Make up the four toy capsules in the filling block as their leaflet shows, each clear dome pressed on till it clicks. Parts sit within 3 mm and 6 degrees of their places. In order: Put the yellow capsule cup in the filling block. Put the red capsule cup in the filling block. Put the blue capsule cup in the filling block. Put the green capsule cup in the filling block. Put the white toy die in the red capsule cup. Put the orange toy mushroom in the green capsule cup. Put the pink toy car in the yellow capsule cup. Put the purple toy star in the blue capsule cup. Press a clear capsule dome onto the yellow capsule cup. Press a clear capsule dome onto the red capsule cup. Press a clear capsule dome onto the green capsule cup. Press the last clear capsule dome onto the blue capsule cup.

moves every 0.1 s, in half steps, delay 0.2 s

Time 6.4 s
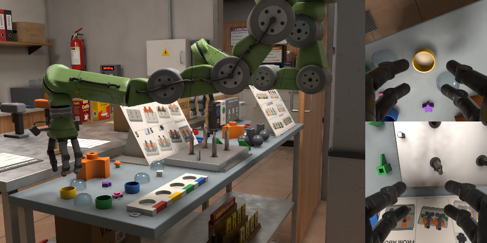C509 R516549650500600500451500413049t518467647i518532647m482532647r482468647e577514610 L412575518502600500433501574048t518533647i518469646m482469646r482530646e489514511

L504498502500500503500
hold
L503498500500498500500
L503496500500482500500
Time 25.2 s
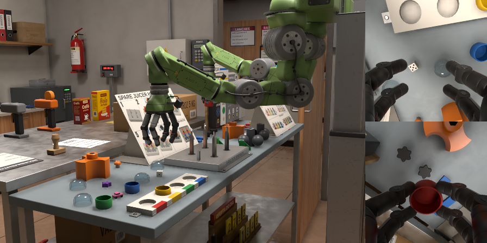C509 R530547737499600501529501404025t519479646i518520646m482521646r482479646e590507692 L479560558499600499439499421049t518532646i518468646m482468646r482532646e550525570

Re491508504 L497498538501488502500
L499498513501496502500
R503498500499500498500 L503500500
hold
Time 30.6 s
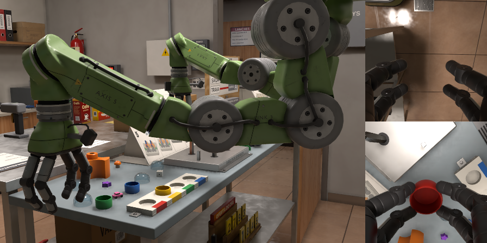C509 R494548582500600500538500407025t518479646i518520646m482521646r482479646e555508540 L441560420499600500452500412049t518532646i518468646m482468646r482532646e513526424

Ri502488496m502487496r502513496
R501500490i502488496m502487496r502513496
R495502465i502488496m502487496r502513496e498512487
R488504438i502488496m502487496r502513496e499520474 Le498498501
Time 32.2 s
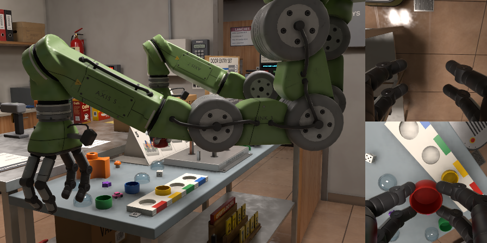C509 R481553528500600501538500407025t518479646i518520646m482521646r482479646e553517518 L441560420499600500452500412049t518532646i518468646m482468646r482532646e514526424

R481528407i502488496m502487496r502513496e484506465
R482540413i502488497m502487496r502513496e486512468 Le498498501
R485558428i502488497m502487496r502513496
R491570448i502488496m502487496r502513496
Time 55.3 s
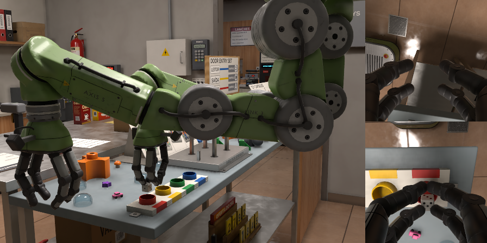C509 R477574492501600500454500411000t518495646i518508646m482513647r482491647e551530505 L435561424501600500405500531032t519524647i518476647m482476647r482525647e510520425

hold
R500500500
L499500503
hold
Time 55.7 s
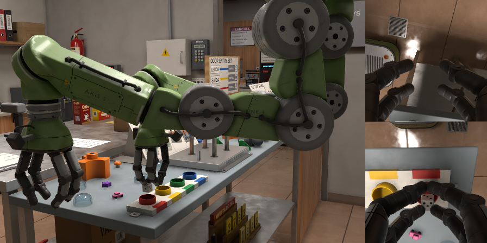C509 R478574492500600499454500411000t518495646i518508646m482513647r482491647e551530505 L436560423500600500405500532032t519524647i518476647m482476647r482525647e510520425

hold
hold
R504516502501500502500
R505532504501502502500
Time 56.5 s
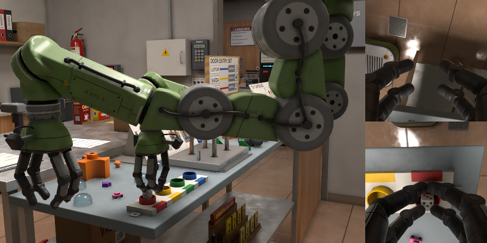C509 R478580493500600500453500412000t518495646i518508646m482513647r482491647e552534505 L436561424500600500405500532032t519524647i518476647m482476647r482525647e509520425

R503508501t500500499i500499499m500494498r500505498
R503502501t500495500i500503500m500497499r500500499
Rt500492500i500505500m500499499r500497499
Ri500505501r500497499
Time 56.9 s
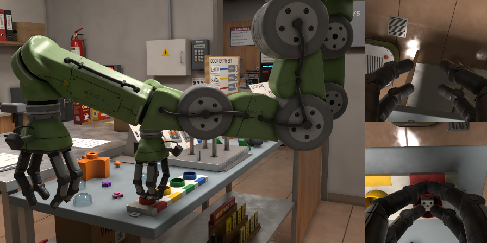C509 R478583493500600500453500412000t518495646i518508646m482513647r482491647e552536506 L436561424500600500405500532032t519524647i518476647m482476647r482525647e509520425

Ri500503501
Rt500500501
R503494501
R503490501t500497500i500503500m500504500r500496500
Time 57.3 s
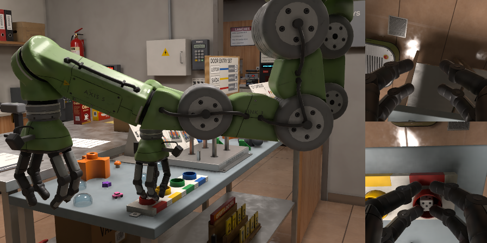C509 R478584493500600500453500412010t518487646i518513647m482512646r482488646e553536506 L436561424500600500405500532032t519524647i518476647m482476647r482525647e509520425

R503488501
R503488501r500497500
hold
hold
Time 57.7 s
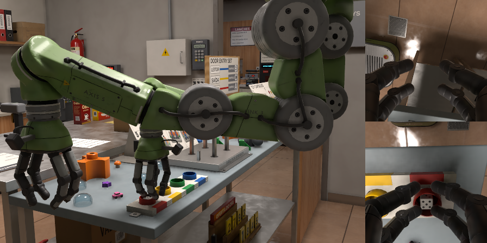C509 R478582493500600500453500412014t518485647i518515647m482514646r482485646e552535506 L436561424500600500405500532032t519524647i518476647m482476647r482525647e509520425

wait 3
R504496502
hold
R504498502
hold
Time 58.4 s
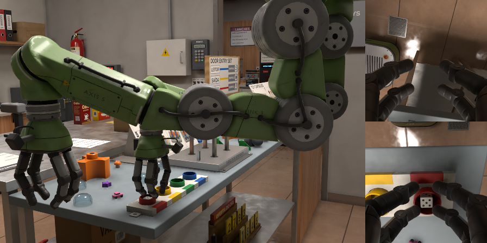C509 R478581493500600500453500412016t518484646i518516647m482516646r482484646e552535506 L436561424500600500405500532032t519524647i518476647m482476647r482525647e509520425

hold
R503478501500502500500t500497500i500503500m500503500r500497500
R503454501500504500500t500491500i500509500m500509500r500491500
R503428505500512500500t500486500i500514500m500514500r500486500 Le496512498
R506410513500520500500t500484500i500516500m500516500r500484500
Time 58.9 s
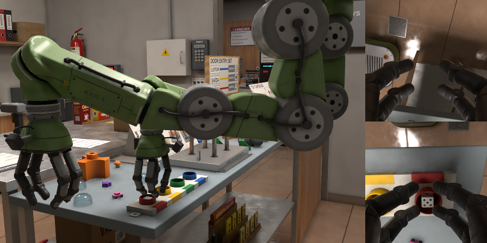C509 R478580493500600500453500412017t518483646i518516647m482516646r482483646e552534506 L436561424500600500405500532032t519524647i518476647m482476647r482525647e509520425

R509402528500524500500
R509406542500526500500t500495500 L504498502
R492420563500526500500
R476438579502526499500
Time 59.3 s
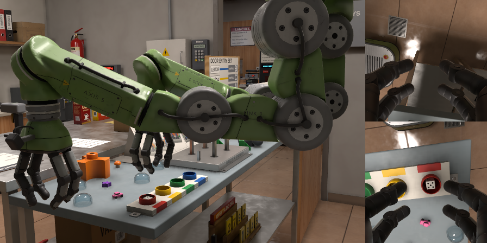C509 R479562495499600500442500419050t518466647i518532647m482532647r482468647e552524506 L436561424500600500405500532032t519524647i518476647m482476647r482525647e509522425

R479462594501526497500
R491480605500526500500e489476541
R506492609500526500500e500490543
R518496609501526502500e505498543
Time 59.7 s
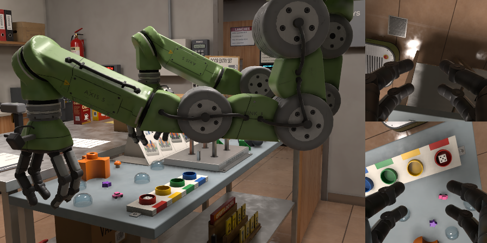C509 R475549511500600500427500431054t518465647i518535647m482535646r482465646e548513512 L436561424500600500405500532032t519524647i518476647m482476647r482525647e509522425

R525498606501526502500e508502540
R528498606501526502500e508500540
R532500604502526499500e508500540
R534500605502526499500e510500539
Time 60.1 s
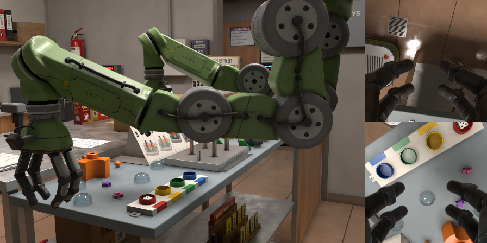C509 R478548534500600499415499447054t518465647i518535647m482535646r482465646e549512521 L436560424500600500405500532032t519524647i518476647m482476647r482525647e509522425

R538498602502526499500e510500539
R541498600502526499500e510500539
R545498600500526500500e512500540
R550500599501526502500e512500540
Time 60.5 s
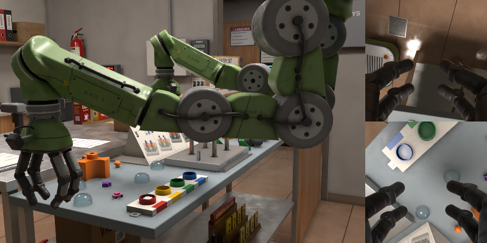C509 R485548557500600500407500464054t518465647i518535647m482535646r482465646e552512530 L436561424500600500405500532032t519524647i518476647m482476647r482525647e509522425

R552500595503524501500e514500539
R557500592502524499500e514498539
R562498588500526500500e517496537
R566498588500526500500e520496537
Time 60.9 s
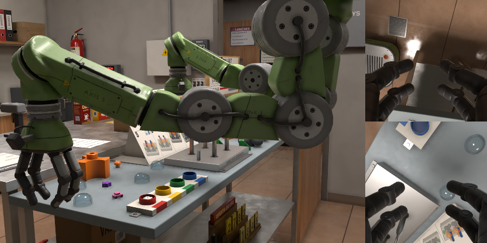C509 R495548578500600500402500482054t518465647i518535647m482535646r482465646e555512538 L436560424500600500405500532032t519524647i518476647m482476647r482525647e509522425

R570498583502526499500e521498534
R570500576502524499500e521500532
R564500563502522499500e519500528
R553498551502518499500e516500523
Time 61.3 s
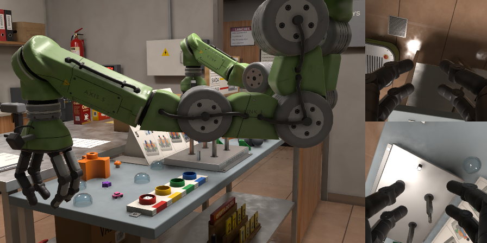C509 R508548596500600499400500501054t518465647i518535647m482535646r482465646e560511546 L436560424500600500405500532032t519524647i518476647m482476647r482525647e509522425

R532498529502510499500e507500514
Re502500506
R502498499
hold
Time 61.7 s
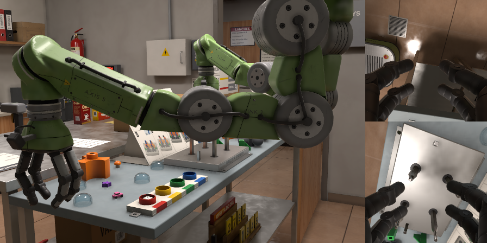C509 R519548607500600500401500514054t518465647i518535647m482535646r482465646e564511550 L436560424500600500405500532032t519524647i518476647m482476647r482525647e509522425

hold
hold
hold
R502498496
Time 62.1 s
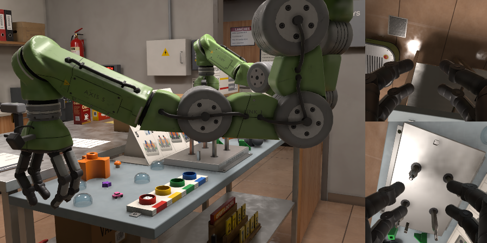C509 R519548607500600500401500514054t518465647i518535647m482535646r482465646e564511550 L436560424500600500405500532032t519524647i518476647m482476647r482525647e509522425

hold
hold
R502500499
hold
B502497500
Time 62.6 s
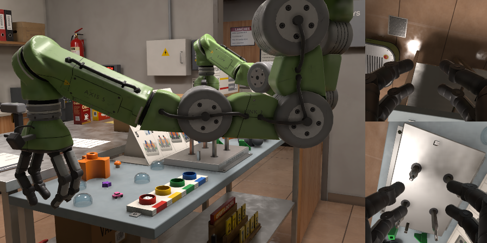C509 R519548607500600500401500514054t518465647i518535647m482535646r482465646e564511550 L436560424500600500405500532032t519524647i518476647m482476647r482525647e509522425

R502498499 B506490500
B513480500
B519469501
R502506513498500501500 B525459501
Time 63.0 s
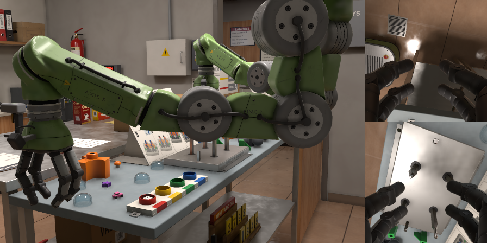C509 R519547609500600501401500514054t518465647i518535647m482535646r482465646e564511552 L436561426500600500405500532032t519524647i518476647m482476647r482525647e509522427

B529452501
B533447500
B534445500
B534445501
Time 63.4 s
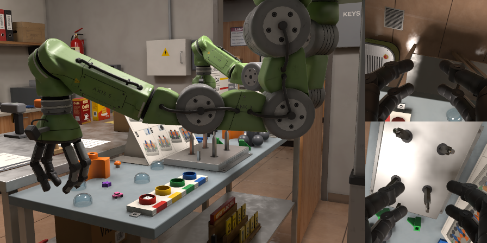C509 R517548631500600500401500514054t518465647i518535647m482535646r482465646e562511571 L434560448500600500405500531032t519524647i518476647m482476647r482525647e508522446

R503498493 B532448501
B530452501
B525459500
B520467500
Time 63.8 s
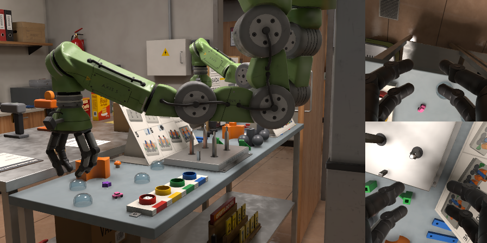C509 R515548658500600500401500514054t518465647i518535647m482535646r482465646e561511598 L433560475500600500405500531032t519524647i518476647m482476647r482525647e506522473

B514477500
B508488500
hold
hold
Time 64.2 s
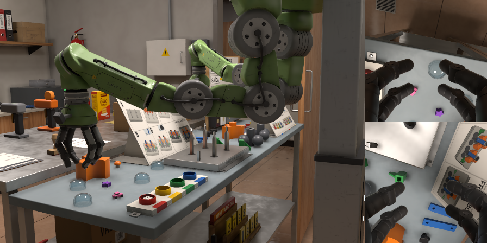C509 R514548674500600499401500514054t518465647i518535647m482535646r482465646e560511615 L432560491500600499405500531032t519524647i518476647m482476647r482525647e505522490

hold
hold
hold
R502502506
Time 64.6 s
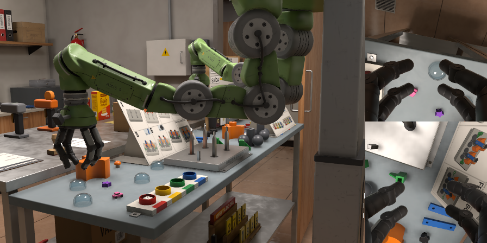C509 R514547672500600500401500513054t518465647i518535647m482535646r482465646e559511616 L432560489500600500405500531032t519524647i518476647m482476647r482525647e505522491

hold
hold
hold
L503500529
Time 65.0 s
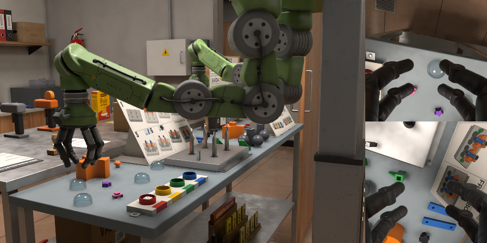C509 R514548674500600500401500514054t518465647i518535647m482535646r482465646e559511616 L431560490500600500405500531032t519524647i518476647m482476647r482525647e505522491

L504502564
L505504590
L504504603
L503502609
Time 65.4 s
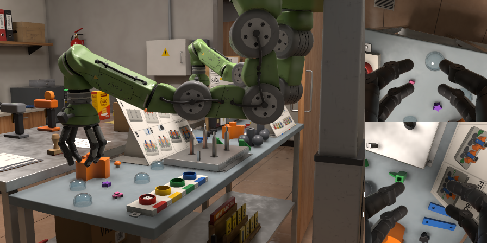C509 R514548673500600500401500514054t518465647i518535647m482535646r482465646e559511616 L432561498500600500405500531032t519524647i518476647m482476647r482525647e505522493

L504502608e489500541
L505502605e489492541
L505504605e487492542
L506504607e484494544
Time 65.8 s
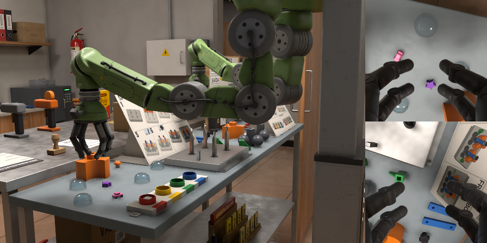C509 R514548673500600500401500514054t518465647i518535647m482535646r482465646e559511616 L433562522500600499405501531032t519524647i518476647m482476647r482525647e504523501

L506504607
L504502608
L503502606
L503502606
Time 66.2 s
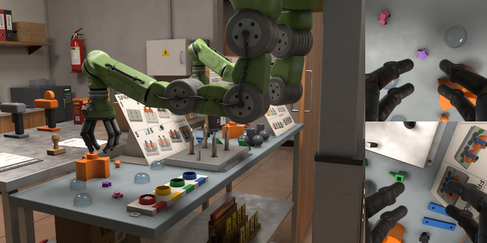C509 R514548673500600500401500514054t518465647i518535647m482535646r482465646e559511616 L434563545500600499405501531032t519524647i518476647m482476647r482525647e501521511

L505504605
L505506605
L504510603
L503518602
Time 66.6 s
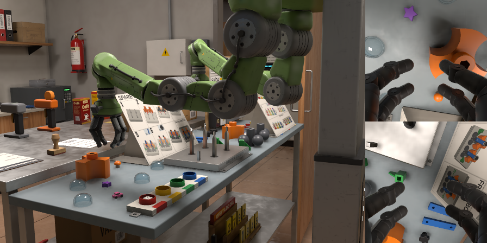C509 R514548673500600500401500514054t518465647i518535647m482535646r482465646e559511616 L435564568501600499405501531032t519524647i518476647m482476647r482525647e496520523

L503528592
L503542565
L501550538
L500534514
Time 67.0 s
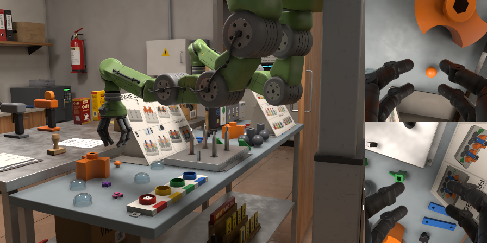C509 R514548674500600500401500514054t518465647i518535647m482535646r482465646e559511616 L435569589501600499405501531032t519524647i518476647m482476647r482525647e492518537

L500512500
hold
L501498494501502502500
hold
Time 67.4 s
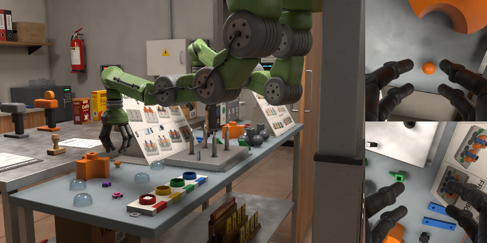C509 R514548673500600500401500514054t518465647i518535647m482535646r482465646e559511616 L436575593500600499405501531032t519524647i518476647m482476647r482525647e491519540

hold
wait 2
L501498494
L502498492
hold
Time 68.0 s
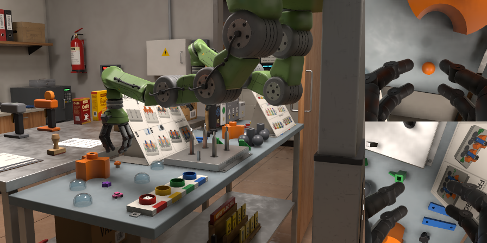C509 R514548673500600500401500514054t518465647i518535647m482535646r482465646e559511616 L435575593500600500405500532032t519524647i518476647m482476647r482525647e492520540

hold
hold
L497520495t500498499i500502499m500502499r500498499
L493540493501500497500t500496499i500504499m500504499r500496499
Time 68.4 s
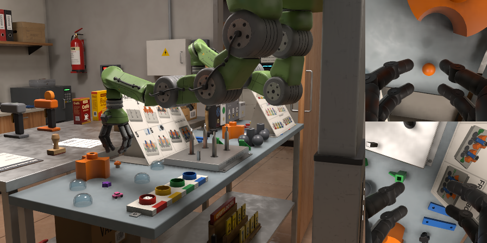C509 R514548673500600500401500514054t518465647i518535647m482535646r482465646e559511616 L435575592500600500405500532032t519524647i518476647m482476647r482525647e492520539

L493546493t500498500i500502500m500502500r500498500
L494538494t500498500i500503500m500503500r500497500
L497528495t500501500i500500501m500500501r500500501
L501520497501500502500
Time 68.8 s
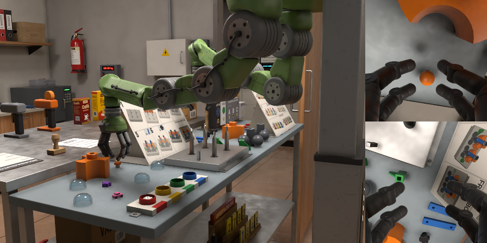C509 R514548673500600500401500514054t518465647i518535647m482535646r482465646e559511616 L434583592501600500405501532027t519521647i518478646m482478646r482522646e491521540

L502510496i500499500m500499500
hold
hold
Lt500498500i500503500m500503500r500496500
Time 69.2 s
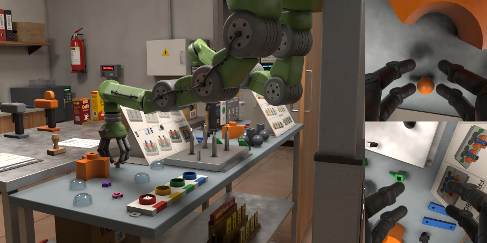C509 R514548673500600500401500514054t518465647i518535647m482535646r482465646e559511616 L434587592501600500405501532028t519522646i518479647m482478647r482522647e490523539

Lt500495500i500505500m500505500r500494500
hold
Lt500499500i500502500m500502500r500497499
Lt500499499i500503499m500503499r500496498
Lt500498499i500503499m500504499r500495498
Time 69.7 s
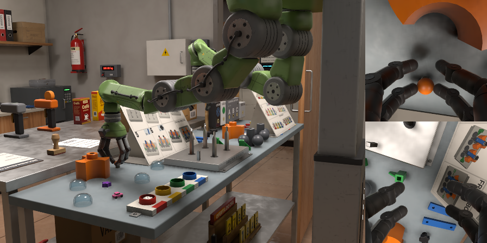C509 R514548673500600500401500514054t518465647i518535647m482535646r482465646e559511616 L434587592501600500405501532022t519519646i518482647m482481647r482518647e490523539

Li500503499r500496499
hold
hold
hold
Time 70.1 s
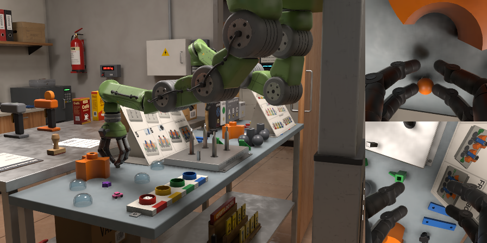C509 R514548673500600500401500514054t518465647i518535647m482535646r482465646e559511616 L434587592501600500405501532016t519516646i518485646m482483647r482516646e491523539

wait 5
L501496497
L501492497
L502490496
L502488496
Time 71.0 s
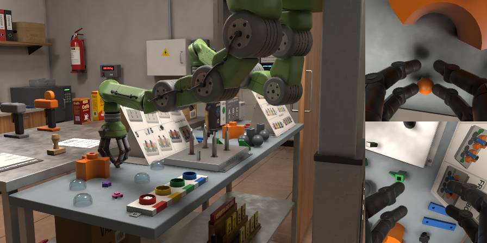C509 R514548673500600500401500514054t518465647i518535647m482535646r482465646e559511616 L433587592501600500405501532015t519516645i518486645m482483647r482516646e490523539

hold
hold
hold
R516498506 L501480497
